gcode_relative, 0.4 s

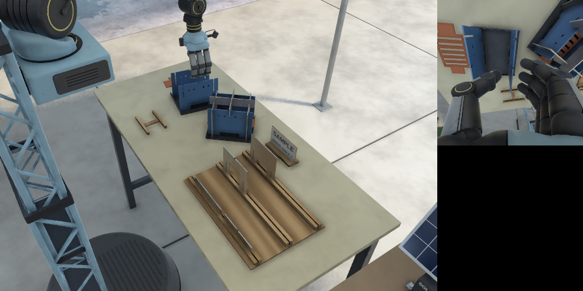R 640 247 1038, -1 -7 -100, -20 -98 7, 35, tips 0 -30 176, 30 28 178, 0 28 178, -30 28 178. Camera -106 -1020 1940, 41 61 -67, 83 -56 0

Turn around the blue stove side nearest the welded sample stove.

G91 G1 X-2.7 Y-8.7 Z-17.1 A0.1 B0.0 C-0.6 S34.8
